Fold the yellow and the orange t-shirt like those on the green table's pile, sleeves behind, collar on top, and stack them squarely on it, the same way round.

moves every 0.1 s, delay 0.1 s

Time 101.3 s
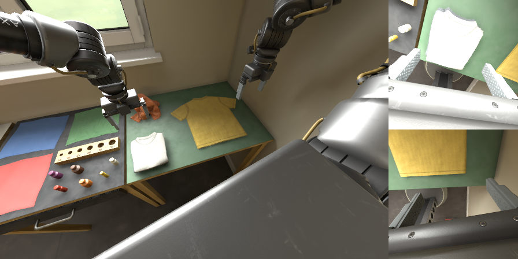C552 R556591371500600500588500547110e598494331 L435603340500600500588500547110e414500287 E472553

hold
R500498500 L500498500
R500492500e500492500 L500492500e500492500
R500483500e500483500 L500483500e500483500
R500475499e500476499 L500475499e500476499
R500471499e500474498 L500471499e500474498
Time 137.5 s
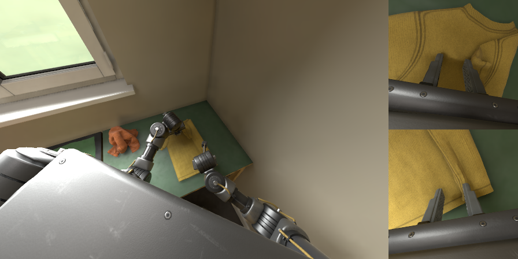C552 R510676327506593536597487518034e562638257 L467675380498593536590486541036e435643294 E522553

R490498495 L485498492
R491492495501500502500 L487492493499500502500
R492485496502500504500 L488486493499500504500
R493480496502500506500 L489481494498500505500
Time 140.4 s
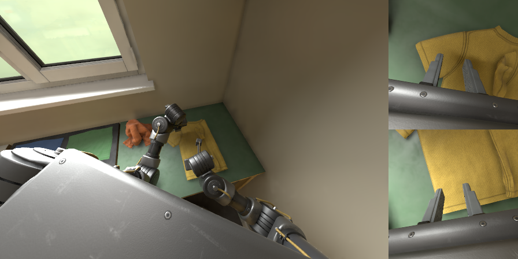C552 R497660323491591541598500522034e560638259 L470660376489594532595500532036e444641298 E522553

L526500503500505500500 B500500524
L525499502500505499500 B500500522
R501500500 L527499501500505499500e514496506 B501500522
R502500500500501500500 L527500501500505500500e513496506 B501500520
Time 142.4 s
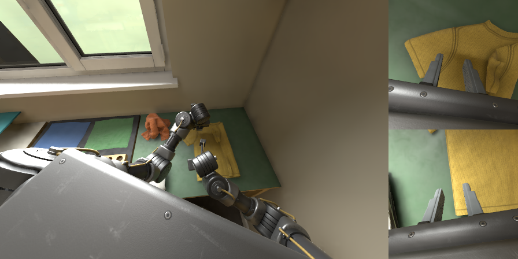C552 R501660322493591541598500518034e563638259 L501660377496594534599500512036e456636306 E522553

R504512490498507500500 L482512499
R504513489498508500500 L479514499
R504515488497509500500 L476516498
R505517487497510500500 L474516499
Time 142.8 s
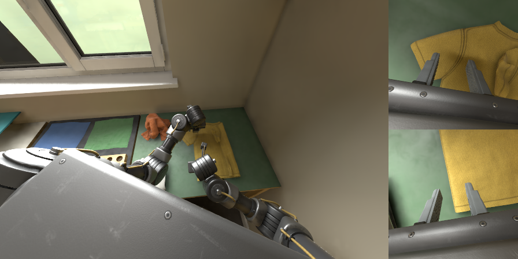C552 R502664319496592540599500510042e565637259 L495664377496594534599500512048e452638304 E522553

R505517486496510500500 L475516499
R504515487497509500500 L476515499
R503512489497508500500 L480513499
R503510492498506500500 L484510498
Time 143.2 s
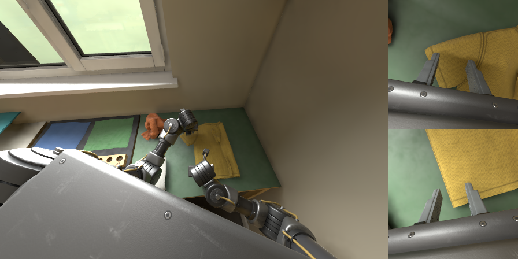C552 R504670314501593536600500497042e567638258 L485670376496594534599500512048e445641300 E522553

R502506495499504500500 L490506499
hold
L500500500
hold
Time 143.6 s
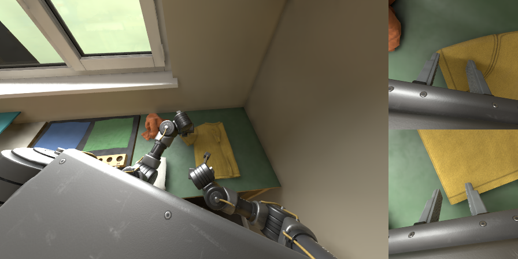C552 R505673312503594534600500491042e568638258 L481673376496594534599500512048e442642298 E522553

hold
R499502500 L500502500
R499505500 L500505500
R500508499 L500508500
R500510499 L500510500
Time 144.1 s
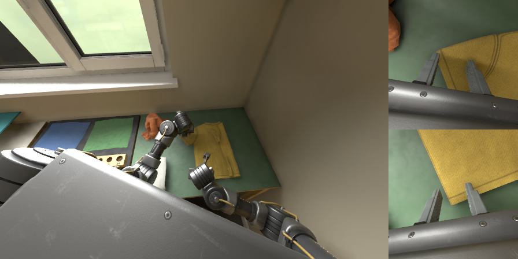C552 R505674312503594534600500491042e568638257 L481674376496594534599500512048e441642298 E522553

R500510500 L500510500
R500510500 L500510500
R500509500 L500509500
R500507500 L500507500
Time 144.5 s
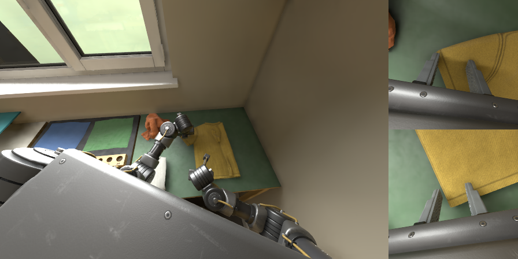C552 R505677312503594534600500491042e567639255 L481678376496594534599500512048e438641299 E522553

R500504500 L500504500
hold
hold
hold
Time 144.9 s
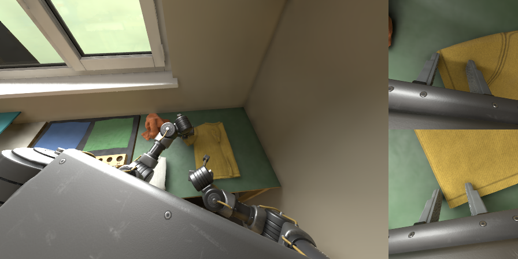C552 R505679312503594535600500491042e567639254 L481679376496594534599500512048e437641299 E522553

R502501500500500500491 L503501500500500500490
R504501500 L505501500
R504501500 L505501500
L503501500500500500497
L501501500
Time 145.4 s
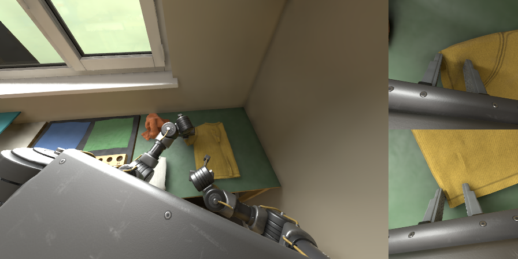C552 R506679312503594535600500491033e567639254 L482679376496594534599500512038e437641300 E522553

hold
hold
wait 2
R503501500499500500490 L503501500500500500490
R505501500 L505501501
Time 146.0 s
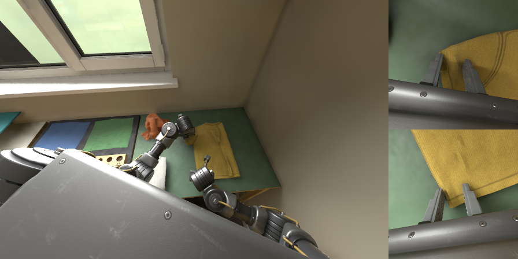C552 R506679312503594535600500491033e568640254 L482679376496594534599500512035e437641300 E522553

L505501501
L503501501500500500497
L501501500
hold
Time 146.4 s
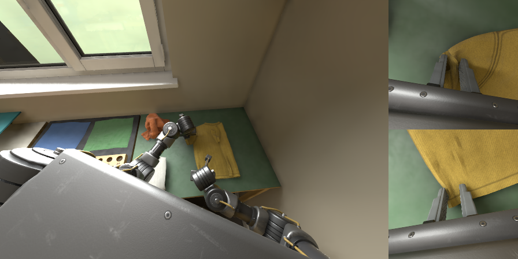C552 R507679312503594534600500491023e568640253 L484679376495594534599500512022e438640301 E522553

hold
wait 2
R502501499500500500490 L503501500499500499490
R504501499 L505501501
R504501500 L505501501500500500500
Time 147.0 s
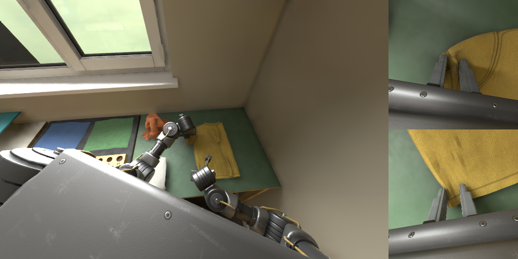C552 R508679312503594534600500491016e568640253 L484679376496594534599500512020e438641301 E522553

R502501500
L501501500
hold
hold
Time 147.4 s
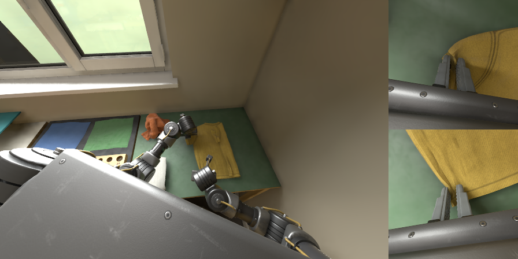C552 R508679312503594534600500491013e569640253 L485679376496594534599500512012e438640302 E522553

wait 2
R502501500500500500494 L502501501500500500494
R504501499500500500494 L503501501500500500494
R504501499500500500494 L503501501500500500494
hold
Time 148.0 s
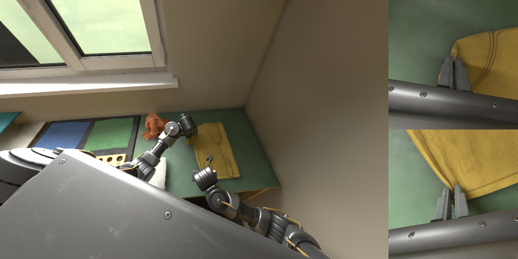C552 R509679311503594534600500491005e570640252 L486679377496594534599500512004e439640302 E522553

R500501500
hold
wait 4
R500500500 L501498500
R500499500500500501500 L501496500
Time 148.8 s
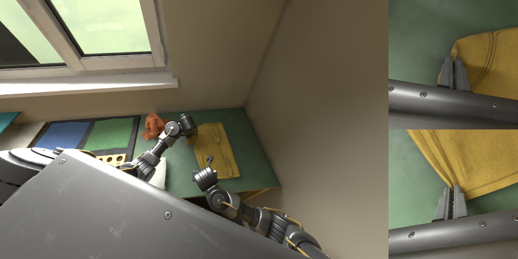C552 R509679311503594534600500491005e570640252 L486679377496594534599500512004e439640302 E522553

R501498500 L501493500500500501500
R501497500500500501500 L501491500500500502500
R501496500499500501500 L502489500
R501496500499500502500 L503488500499500502500
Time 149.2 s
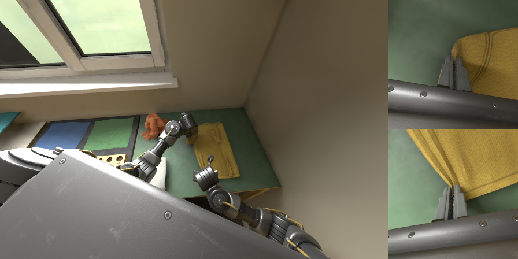C552 R509678311502594534600501491005e570640252 L486676376494594534599502512004e440640302 E522553

R501495500500500502500 L505486501499500502500
R502495500500500502500 L508484501500500503500
R504494500500500502500 L511483501500500503500
R504494500500500503500 L513482501500500503500
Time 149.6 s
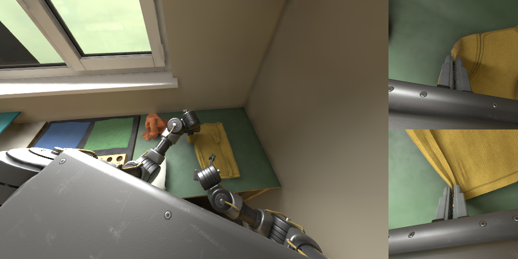C552 R510677311500594534600504491005e570641250 L489671377492594534599505512004e444639303 E522553

R505493501500500503500 L517481502499500503500
R506493501499500503500 L520481502499500504500
R509493501499500503500 L525482503500500505500
R510494501500500503500 L529484504500500504500
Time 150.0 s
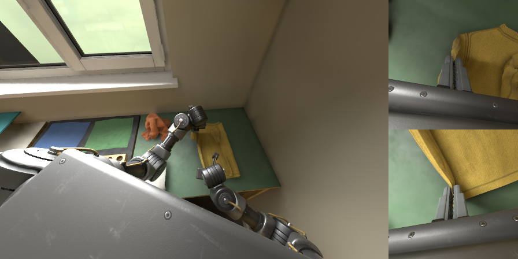C552 R512674312496594533599508491005e570642247 L495664377487594533599510512004e451636308 E522553

R511495501500500504500 L532486504500500504500
R511496501500500504500 L534489504499500504500
R511498501500500504500 L535494503499500505500
R511499502500500503500 L534498504499500505500
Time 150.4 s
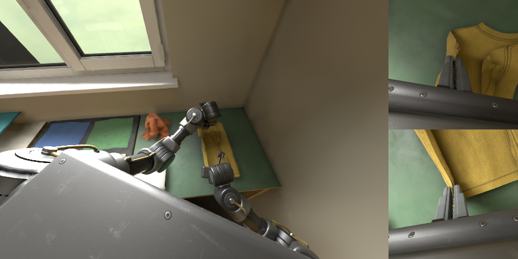C552 R516672312491594533599513491005e569644241 L508659379481593532598515512004e460630315 E522553

R511500502499500503500 L533502504500500504500
R510501501499500503500 L531505504500500503500
R508502501500500503500 L528509503500501503500
R507503501500501503500 L524511502499500504500
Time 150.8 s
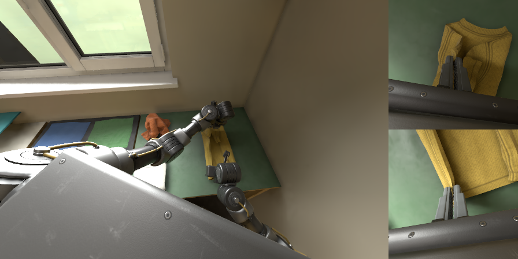C552 R520672313486594532598517491005e564645235 L521660381476592532597521512004e470622322 E522553

R507504501500501503500 L519513501499500503500
R506505500500500503500 L516514502500500503500
R504505500500500502500 L511514502500501502500
R502504500500500502500 L509513501500500502500
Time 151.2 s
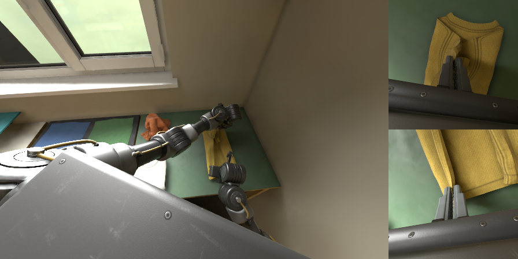C552 R523674313482593532597522491005e558646229 L528665381471591531596526512004e477615325 E522553

R502504500 L506512500500500502500
R501504499500500501500 L505511500500500502500
R501504500500500501500 L503510500
L502509500500500501500
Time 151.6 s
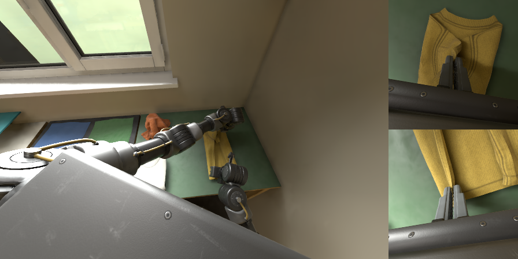C552 R524675313481593532597523491005e553647227 L530670382469590531595529512004e482612326 E522553

R500503500499500501500 L501508500
R501502500500500501500 L500507500500500501500
hold
hold
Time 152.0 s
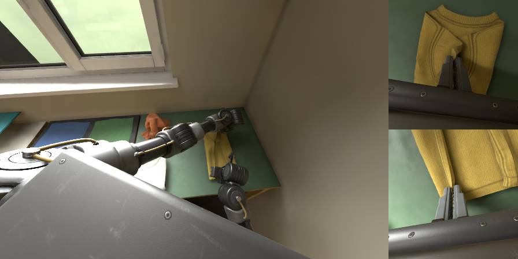C552 R524676313479593531596525491005e549646225 L531673382467589531594531512004e484610326 E522553

R500500500
L500500501
hold
hold
hold
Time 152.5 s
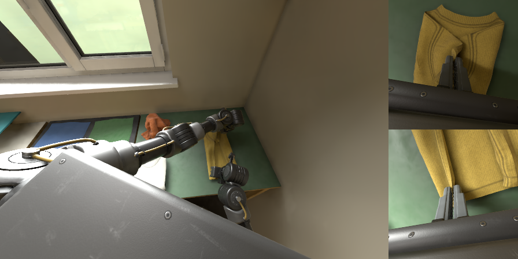C552 R524676313479593532596525491005e549646225 L531673382467589531595530512004e484610326 E522553

hold
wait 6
R501499500500500498529 L502500500500500497532
R502499501500500496500 L504500500500500495500
R504498501501500494500 L504500500501500493500
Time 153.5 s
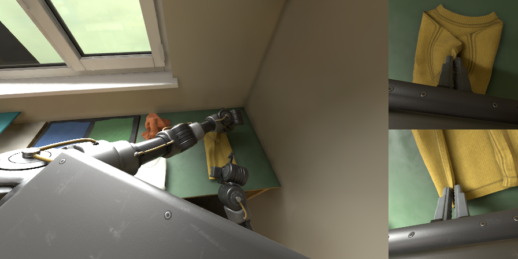C552 R524676313481593532597523491014e550646225 L531673382469590531595528512004e484610326 E522553

R504499501501500493500 L505500500501500492500
R507499500501500493500 L507501500501500491500e491507500
R509499501500500493500 L510500501501500490500
R510499501500500493500 L512501501501500490500
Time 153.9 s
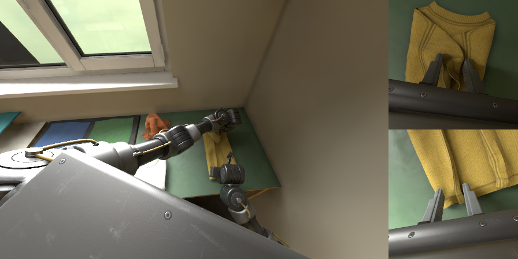C552 R526676314490594533599514491034e564646231 L534673382479592532598518512036e480613325 E522553

R511500501501500493500 L512501501501500490500
R512500501501500494500 L513500502501500492500
R514499501500500496500 L514499502501500495500
R515499501500500497500 L515499502501500496500
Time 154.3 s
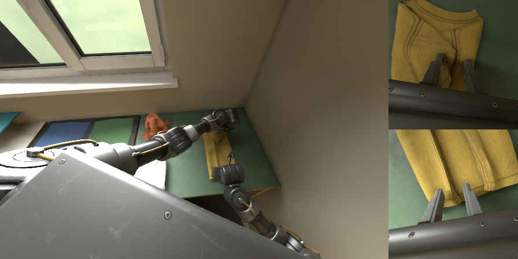C552 R531676314498594534599505491034e574644237 L538673383491594533599506512036e478615325 E522553

R515499501500500497500 L515499501500501497500
R514499502501500497500 L515499501500500497500
R514498503501500497500 L514498502501500497500
R515489504502500498500e516494507 L507490502502500498500
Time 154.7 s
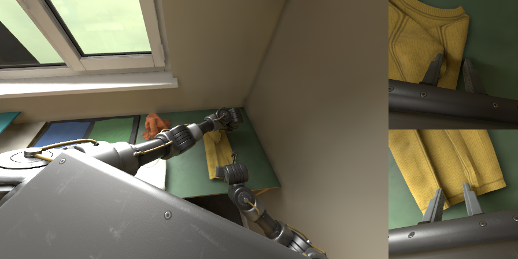C552 R537675315502594534600502491034e579643238 L544673383494594534599502512036e482612325 E522553

R516478505503500498500e519492511 L500481502503500499500
R516471507504500499500e520491511 L496475502504500500500
R514471507504500499500e516493510 L495475502504500500500
R515471507504500500500e515493509 L495475502504500501500
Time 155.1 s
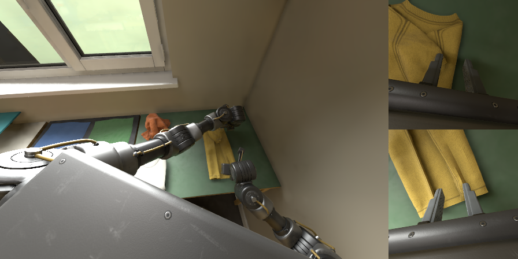C552 R543667317504592538600500491034e585640241 L545666384496592538599500512036e481612325 E522553

R514473507504500500500 L495477502504500501500
R510481505 L497484501
hold
hold
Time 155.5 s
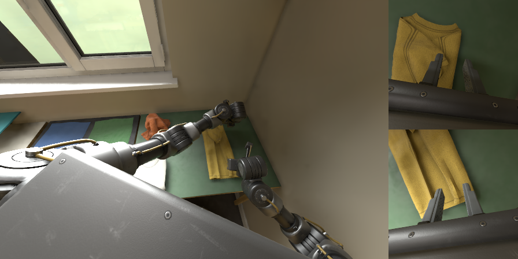C552 R547658319504591542600500491034e590638244 L543658385495591542599500512036e479614326 E522553

L500500500
hold
R500498500 L500497500
R500491500e501491500 L500491500e499491500
R500482500e501482499 L500483500e499482500
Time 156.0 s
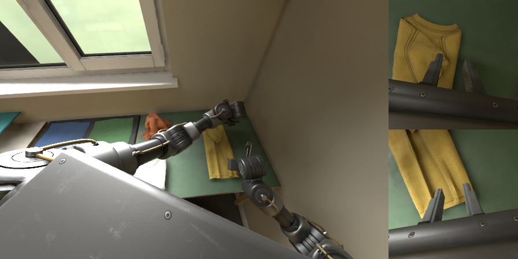C552 R547658319504591542600500491034e590638244 L543658385495591542599500512036e479614326 E522553

R500474500e501475500 L500475500e500475500
R500472499e501475502 L499471499e500476500
R500473500e501476502 L500472499e500477500
R500476500e500477501 L500475500e500477500
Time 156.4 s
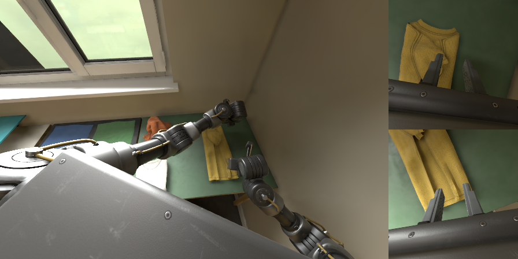C552 R547657319504591542600500491034e591638245 L543657385495591542599500512036e479615326 E522553

R499480500e499478498 L500481500e500477500
R499486500e498481496 L500486500e499479501
hold
hold
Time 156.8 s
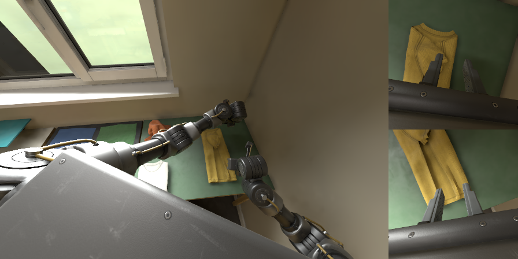C552 R547658319504591542600500491034e591638244 L543658385495591542599500512036e479614326 E522553

hold
hold
hold
B500500501
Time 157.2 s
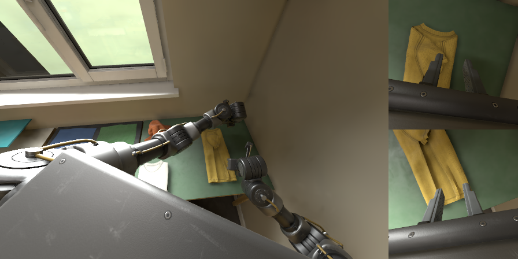C552 R547658319504591542600500491034e590638244 L543658385495591542599500512036e479613326 E522553

B502500509
B506500526
L499501502 B510500544
L497502503 B513501558
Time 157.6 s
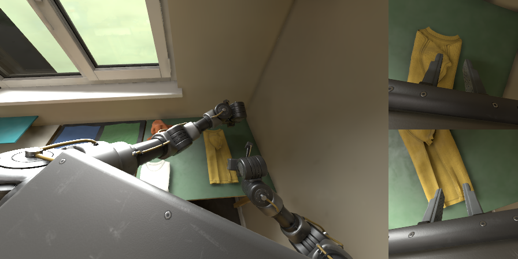C552 R547658320504591542600500491034e590638243 L543658385495591542599500512036e480613327 E522553

B514501562
R498500501 L498500501 B513501557
B511500544
L501498497501500500500 B507500528
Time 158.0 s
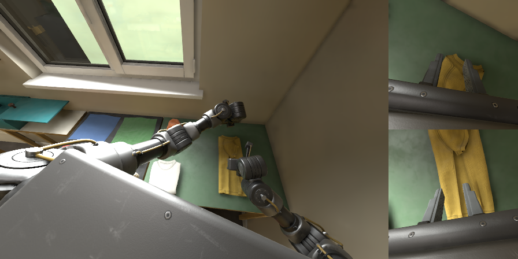C552 R547658319504591542600500491034e591638241 L543659385495591541599500512036e480614325 E522553

L502498497
R502499498 L503499498
hold
hold
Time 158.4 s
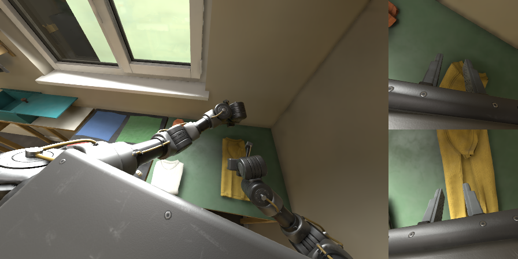C552 R547658319504591542600500491034e590638244 L543658385495591542599500512036e478614326 E522553

hold
hold
R502501497500499500506 L498500493500504500504
R504502494500498500500 L497499485501508499500
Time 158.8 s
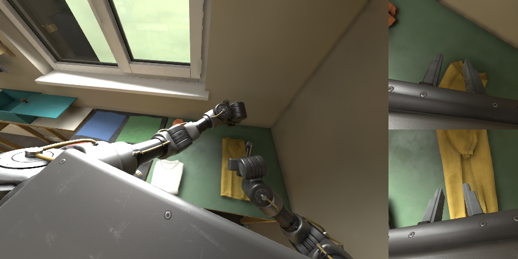C552 R547658319504591542600500491034e590638244 L543658385495591542599500512036e479613326 E522553

R505503492500497500500 L496500479501510499500
R505502492500496500500 L496500479502511499500
R505503492500496499500 L497501478501511499500
R506504492500496499500 L496501477501512499500
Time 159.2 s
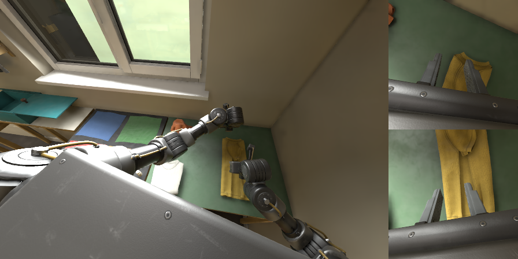C552 R549659316502591542600500495040e591639240 L542658377502590544600498498040e474620322 E522553

R507504491500495499500 L496501476502512500500
R507504490500495499500 L496501474502513500500
R506505489501494498500 L496501472502514500500
R507506490501493498500 L495502471502515500500
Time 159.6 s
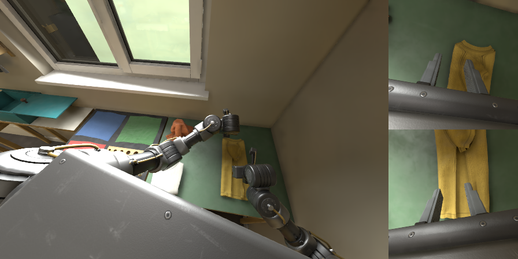C552 R552661313500591542600499502040e591640234 L541659367511589545598498481040e468627316 E522553

R508507489500492498500 L495503469503516500500
R508507489500492497500 L496503468503516500500
R509508488500491496500 L496504466503517501500
R510509488500490496500 L495504465503518501500
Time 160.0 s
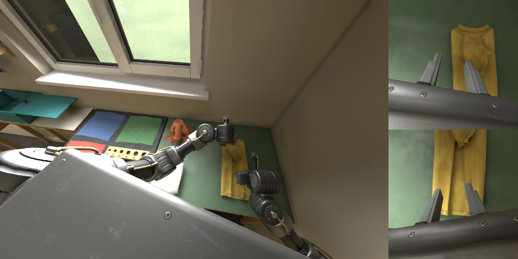C552 R555663309499590543599495513040e590642226 L539660355520587545592499460040e462634308 E522553

R509510487500488495500 L495505464504518502500
R509510488501488495500 L495505464504518502500
R509510488500487494500 L495505464505517503500
R509511488500487494500 L495507464505517503500
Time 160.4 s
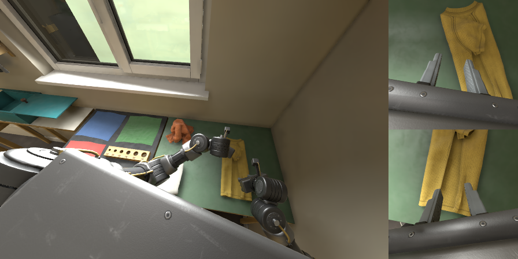C552 R559667304498590543595489528040e586643218 L537661341529585544579504439040e455639300 E522553

R509512489499486493500 L496508465504517504500e488506489
R509513489498485493500 L497511466503517504500e492506488
R509513489497484492500 L499512465502517504500e493505489
R509514489495483492500 L499514466501516504500e491503495
